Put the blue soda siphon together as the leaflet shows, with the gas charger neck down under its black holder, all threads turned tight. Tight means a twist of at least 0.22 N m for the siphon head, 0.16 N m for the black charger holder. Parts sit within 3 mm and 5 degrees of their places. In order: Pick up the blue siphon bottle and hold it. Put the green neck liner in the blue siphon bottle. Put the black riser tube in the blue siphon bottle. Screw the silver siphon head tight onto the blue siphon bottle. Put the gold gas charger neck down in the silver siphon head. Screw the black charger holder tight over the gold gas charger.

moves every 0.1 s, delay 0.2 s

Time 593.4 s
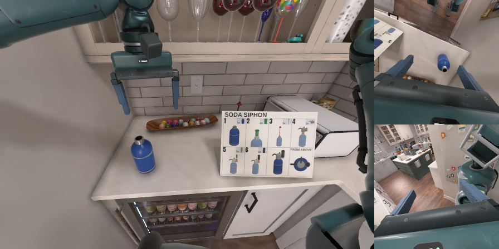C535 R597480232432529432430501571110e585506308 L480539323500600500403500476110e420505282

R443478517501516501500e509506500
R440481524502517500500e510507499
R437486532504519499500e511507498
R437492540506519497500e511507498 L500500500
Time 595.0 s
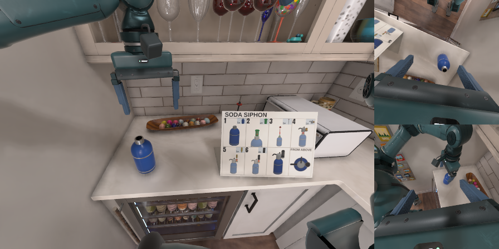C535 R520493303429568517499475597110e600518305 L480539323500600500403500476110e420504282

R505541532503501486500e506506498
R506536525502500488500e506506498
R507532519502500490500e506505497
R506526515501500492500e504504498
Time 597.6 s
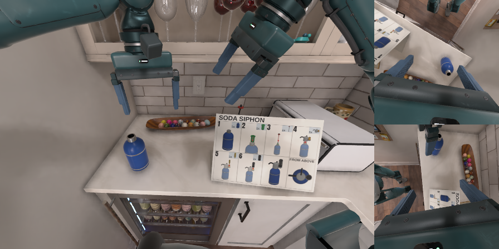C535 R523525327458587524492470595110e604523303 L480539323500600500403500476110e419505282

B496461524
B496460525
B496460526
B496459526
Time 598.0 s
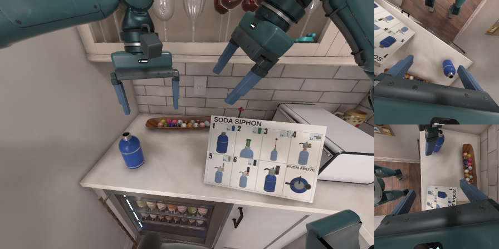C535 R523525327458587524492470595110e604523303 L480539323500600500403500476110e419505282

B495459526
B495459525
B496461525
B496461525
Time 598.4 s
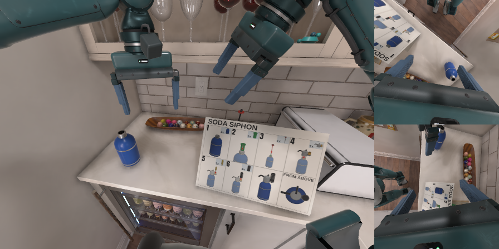C535 R523525327458587524492470595110e604523303 L480539323500600500403500476110e419505282

B496463524
B496464523
B496465522
B496467521
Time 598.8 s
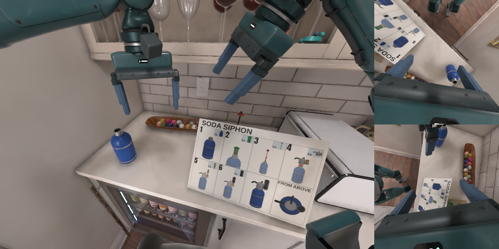C535 R523525327457587524492470595110e604523303 L480539323500600500403500476110e419505282

B497470519
B497472518
B497474516
B497477514
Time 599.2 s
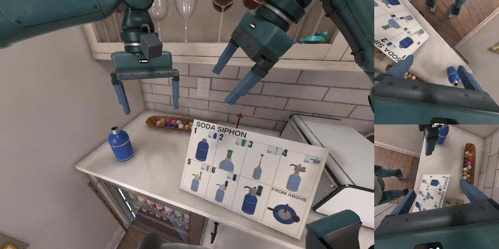C535 R523525327457587524492469595110e604523303 L480539323500600500403500476110e419505282

B498480512
B498483511
B498487509
B499490507
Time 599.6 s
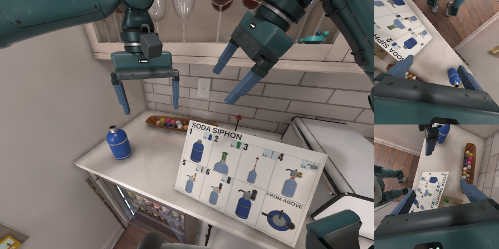C535 R523525327457587524492469595110e604523303 L480539323500600500403500476110e419505282

B499493504
hold
hold
hold
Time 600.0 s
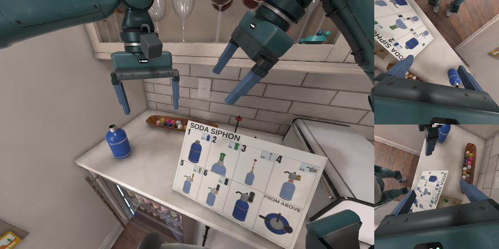C535 R523525327457587524492470595110e605523304 L480539323500600500403500476110e420504282

hold
hold
R500501501500501500460 L500501501
R499505506500503497460 L495505502502500500500
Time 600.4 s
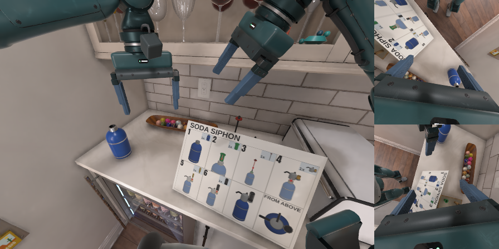C535 R523525327458587524492469595110e605523304 L480539323500600500403500476110e420505282

R498511514501506493460 L489511505504501500500
R497521527504512488460 L479521510508502499500
R498530539507516484465 L471529515512503498500
R503536545511516481500 L466534518515504498500
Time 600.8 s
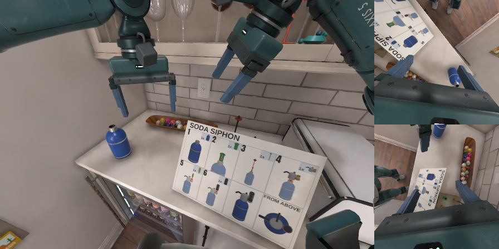C535 R523528331465589528496469595086e603523305 L477542324500600504403501477110e417506282

R509539546515512479500 L464536519518505499500
R519540543518505475500 L464536518520505499500
R526540539518499472500 L464535518521505500500e459524475
R533538534513494473500 L464535519522505500500e463525473
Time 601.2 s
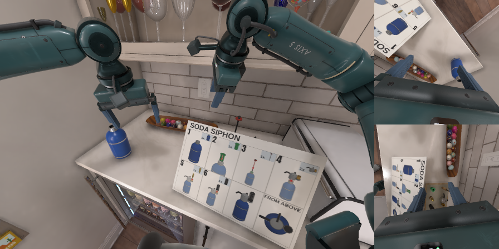C535 R526543350498588547503453588055e596522310 L462557331503596527402508484110e402514277

R538537532507491475500 L465535519523506500500
R541534531502489480500e521513490 L465534518523506501500
R541532528498489487500 L464533518523505501500
R541533524496492497500 L464533518524504501500
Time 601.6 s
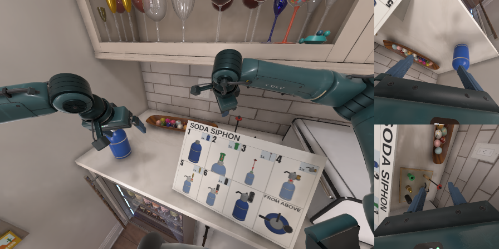C535 R540559364524575561475444579055e597527311 L447572339507582556401511496110e385526266

R540539520495495504500 L464533518524504502500
R534545513493499511500 L464532517523503502500
R526551505489501515500 L464532517522503502500
R515555495482501515500 L464532517521502502500
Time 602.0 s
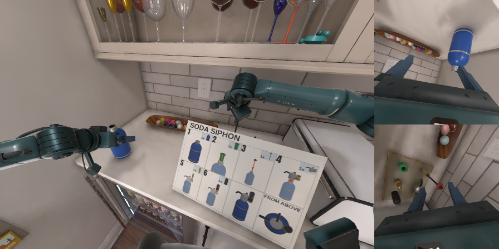C535 R556575373520579559465450579055e608535304 L433586347510559580401509506110e375540253

R507557488474500512500 L465532517520502503500
R500555483468500508500e489509513 L466531517518501502500
R495551482466501505500e479508522 L468531517515501502500
R495539486474502503500 L476525514511500501500e508534495
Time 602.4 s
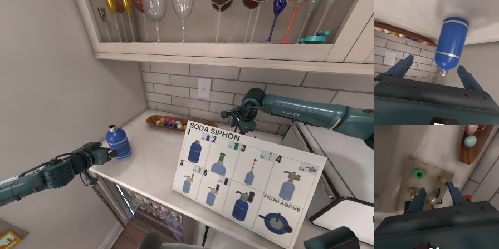C535 R562598371503595532475470592055e614542300 L418599354512534593401503511110e372556244

R496526492485502501500 L484517510507500501500e508525498
R499512496 L493505506
R500505498498501500500 L497502502
hold
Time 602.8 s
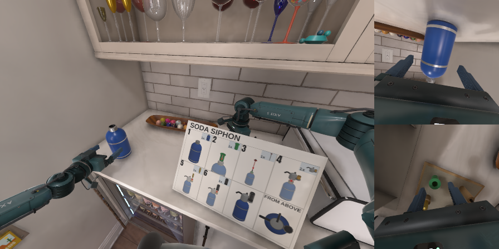C535 R561613366500600500478500597055e606546307 L409608359512521597401500513110e375571240

R500499501500500500500
R500500500 L500500501
R500505500 L503498507
R501511499500500499500 L505497514
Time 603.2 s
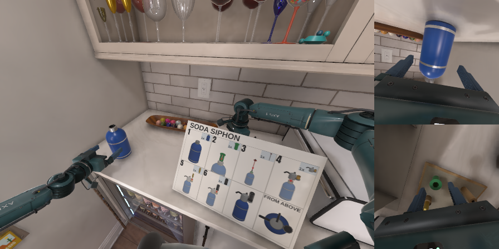C535 R561613366500600500478500598055e606546307 L409608359512521597401500512110e375572240

R501514499 L507496524
R500514499 L506497530
R500509500 L505498532
R500504500 L504500529
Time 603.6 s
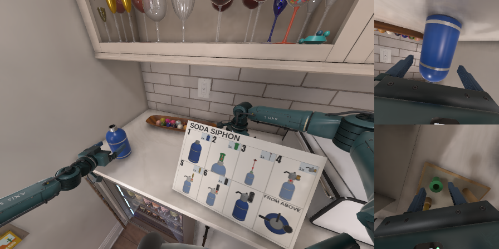C535 R561618365501600500478501598055e605547307 L411607367512521597401500512110e377572246

L503500524
L503499518
L501500510
hold
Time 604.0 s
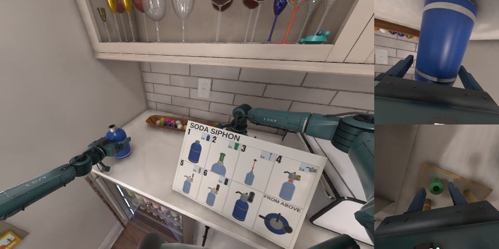C535 R561619365501600500478501598055e605548307 L413607378512521597401500512110e383574256

hold
R500500500501500500467 L500500499500500500465
hold
R500500500500500500500
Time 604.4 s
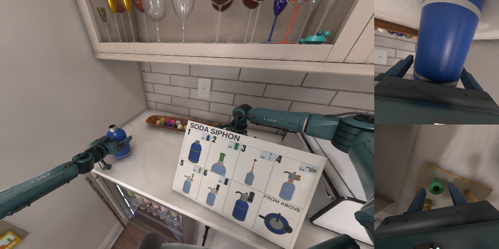C535 R561619365501600500478500598055e605548308 L413607380512521597401500512108e384574258

hold
hold
hold
hold
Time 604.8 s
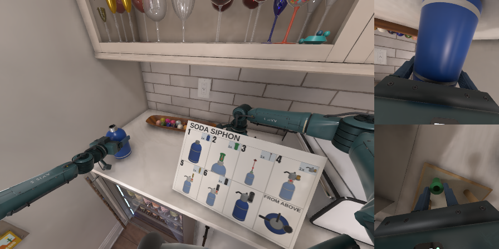C535 R561619365501600500478500598033e605548307 L413607379512521597401500512090e384574258

hold
R500492500 L501494500
R500483500 L503488499500501500500e495487501
R497475501 L508484494501502500500e493485500
R493472503501500499500 L516486488501503500500
R482473509502501498500 L527489481500505500500
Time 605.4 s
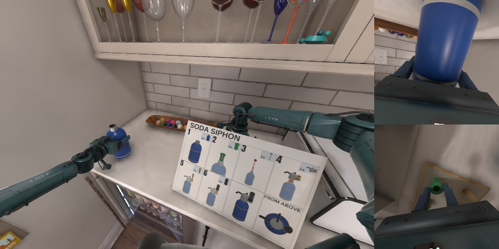C535 R561616365501600500478500598033e606547307 L413605379513521597401500513090e383572258

R470476515503501498500 L536492475500507500500
R459482520504501498500 L541495471500510500500
R453486523504501498500 L544497470500511500500
R450491526505501499500 L544497469501511500500
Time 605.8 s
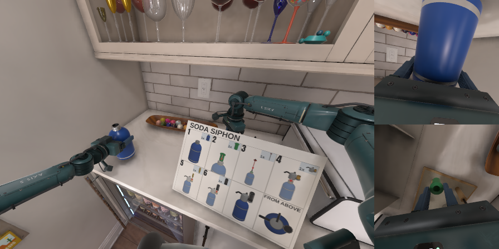C535 R554605369503600503479498598033e601543311 L424601372519521596402500519090e380567256

R450496528505502501500 L545499469501512499500e498501495
R450499529505502501500 L545500469500512500500e499501497
R450500530506501501500 L545501468500512500500e501503499
R450500529507501501500 L544503468500511500500e502506500
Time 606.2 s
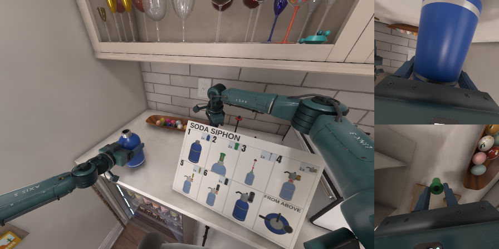C535 R533601380505600508481493598033e582542320 L442600359534521592406500535090e379568252

R450499524507501501500 L541504470500509499500e504508502
R450496513506501500500 L535507475500507500500e505509503
R451494501505501500500 L525510482500505500500e506511502
R453490486503501500500 L513511490e505511500
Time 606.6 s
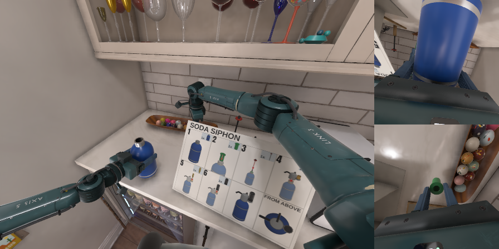C535 R512600391504599516483484597033e558543324 L460602346548521585413500549090e379570252

R457487473 L504510496e503509498
R463482463498499500500 L501506499e502505499
R469479458495498500500 Le501501500
R473476454493498501500 L500500500
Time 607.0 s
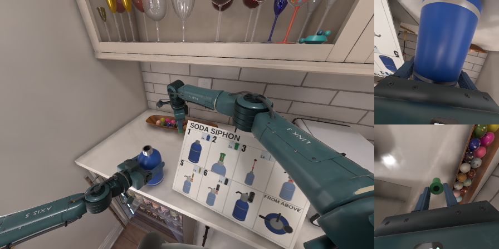C535 R492596387504598521484480597033e544541323 L467606341551521583415500552090e381574252

R476475452492498501500
R478474452492498501500
R478473452493498501500
R478473452494498501500
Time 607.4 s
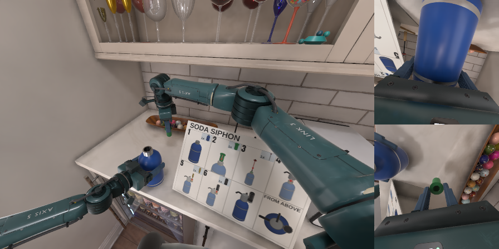C535 R480587368503599513482488598033e543536323 L467607341551521583415500553090e381575252

R478474454494498501500
R479477457495498501500
R482481461496499501500
R488491472
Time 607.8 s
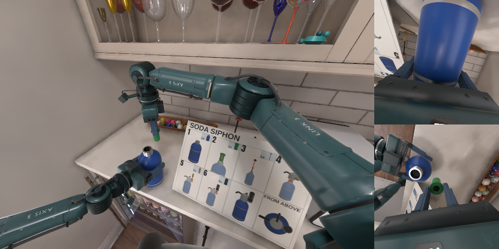C535 R471576349501600505479496598033e540530321 L467607341551521583415500553090e381575252

R493500484498500501500
R496503493
hold
hold
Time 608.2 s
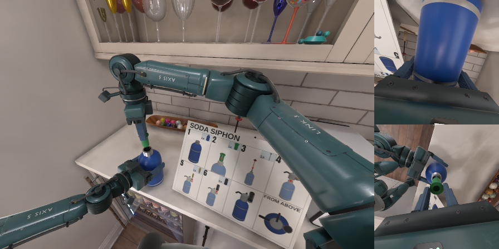C535 R465571336500600501478499598033e537528320 L467607341551521583415500553090e381575252

hold
R502505502500500499500
R504509503501500499500
R503513503501500499500
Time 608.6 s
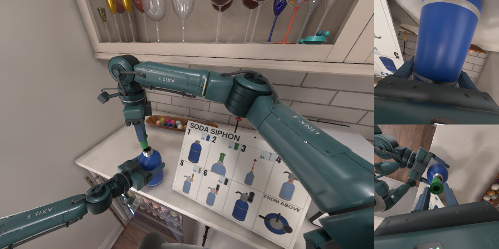C535 R464572336500600500478500598033e537529320 L467607341551521583415500553090e381575252

R502514502
R501517501
R501518501
R500518500
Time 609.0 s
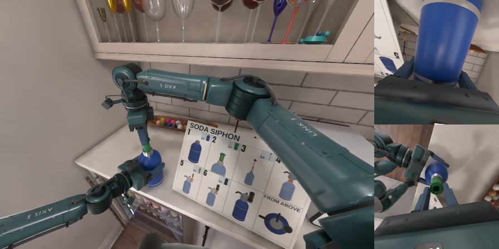C535 R466577337501600501478499598033e538531321 L467607341551521583415500553090e381575252

R500517500
R500515500
R500511500
R500506500
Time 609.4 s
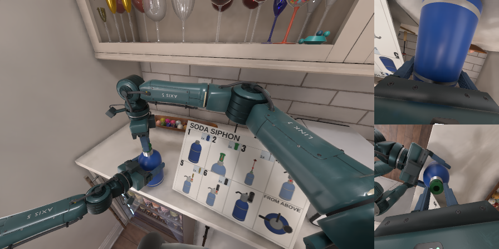C535 R466585337501600501478499598033e538534322 L467607341551521583415500553090e381575252

hold
hold
hold
R500500500500500500515
hold
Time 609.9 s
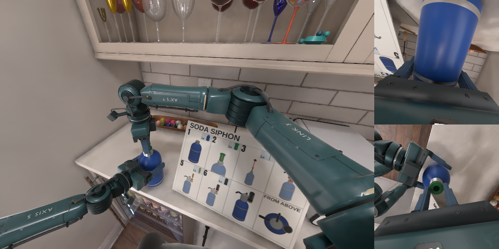C535 R466587337501600501478499598033e539536322 L467607341551521583415500553090e381575252

hold
hold
R500496500500500500480
R500489500
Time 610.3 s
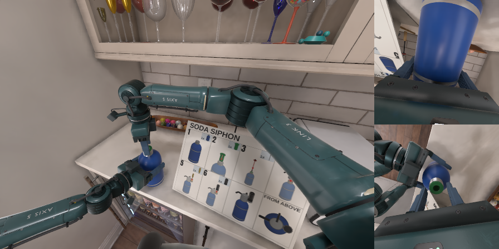C535 R466587337501600501478499598048e539536322 L467607341551521583415500553090e381575252

R503484504501500498500
R508484510502501495500
R515486521505502491500
R523487533508502487500
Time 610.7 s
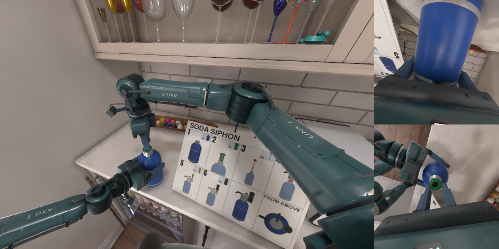C535 R467583338503600502478498598028e538534322 L467607341551521583415500553090e381575252

R530489541510502486500
R534490545511501486500
R536491546511500487500
R536492546510499487500
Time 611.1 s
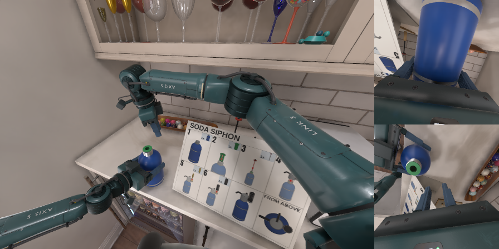C535 R477577352521597513481491598028e536529320 L467607341551521583415500553090e381575252

R538492544509499487500
R539491541507497487500
R543491538505496486500
R546493533503496486500
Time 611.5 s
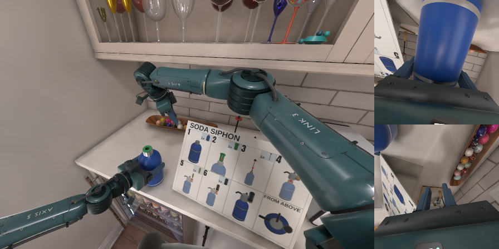C535 R493573371538589526477482596028e537526320 L467607341551521583415500553090e381575252

R550495528502497484500
R552498523503499483500
R554503518504500483500
R554507513504501484500
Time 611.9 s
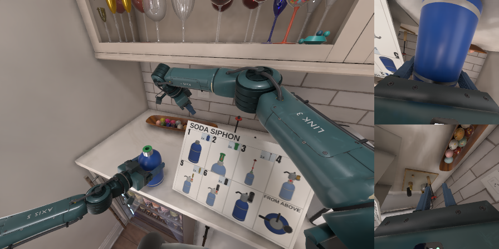C535 R513571384555578531468485594028e541526321 L467607341551521583415500553090e381575252

R554510509503502484500
R555511505502504484500
R554510501499506482500
R551508498497508480500
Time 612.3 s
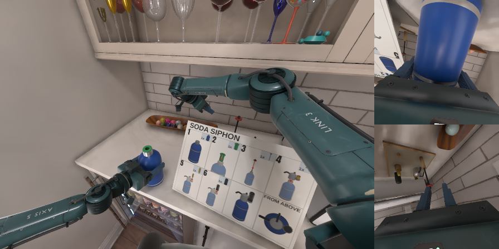C535 R536574389572561533467488594028e551527322 L467607341551521583415500553090e381575252

R542506497497507482500
R529504498498505489500
R516503499499503495500
hold
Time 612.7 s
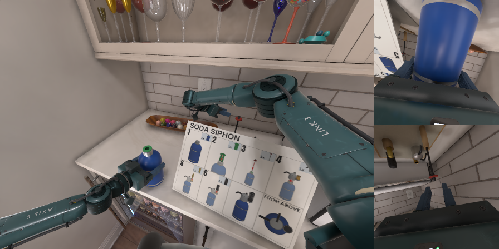C535 R556577388588541524475499597028e556530323 L467607341551521583415500553090e381575252

R501501500
hold
hold
R505501501
R511503502
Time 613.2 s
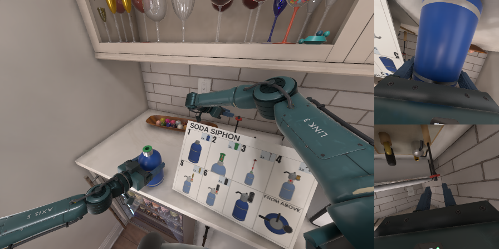C535 R559577388590539522477500597028e556532323 L467607341551521583415500553090e381575252

R517505503
R520507503
R521508504
R521508505
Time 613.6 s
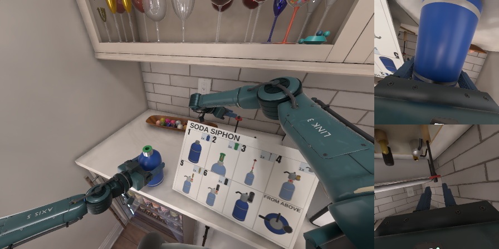C535 R564579389589539521477500597028e559532323 L467607341551521583415500553090e381575252

R517507504
R514506503
R507504502
hold
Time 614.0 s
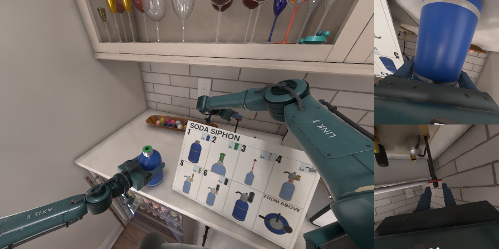C535 R572582391589539521477500597028e564533323 L467607341551521583415500553090e381575252

R500500500
R500500500500500499472
hold
R500500500500500500500
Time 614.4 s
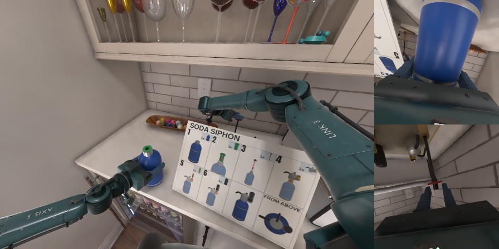C535 R573583391589539522477500597026e565534323 L467607341551521583415500553090e381575252

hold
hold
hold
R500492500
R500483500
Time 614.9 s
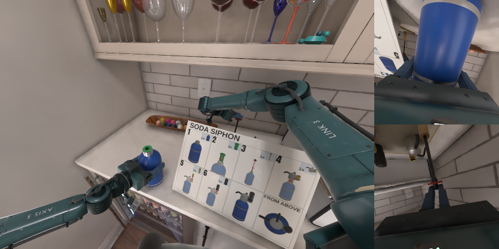C535 R573583391590539522477500597011e565534323 L467607341551521583415500553090e381575252

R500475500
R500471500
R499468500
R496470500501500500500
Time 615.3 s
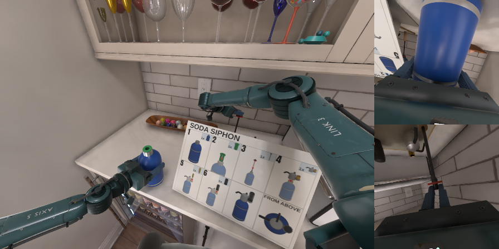C535 R573577391590539522476500597012e566530323 L467607341551521583415500553090e381575252

R482482502504496502500
R465496504507490504500
R451504504507486507500
R444505503504485509500
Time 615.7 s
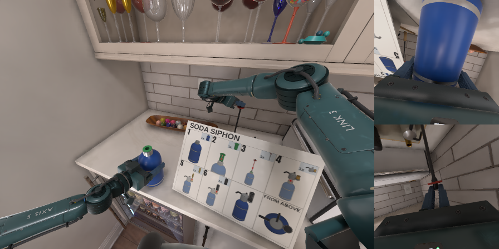C535 R570566391589539524475498597011e566524321 L467607341551521583415500552090e381575252

R441499500498484511500
R441494497493482512500
R442489493492480511500
R443485489493478509500
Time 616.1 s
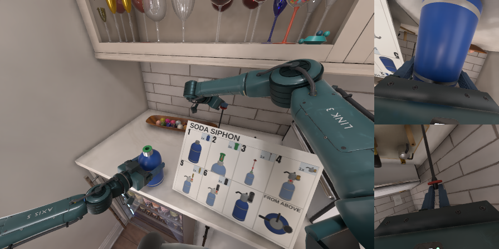C535 R548567392576548544456489589011e561522321 L467607341551521583415500553090e381575252

R444482485496476505500
R447482482498474502500
R450481478499474499500e499481491
R452479474500474498500
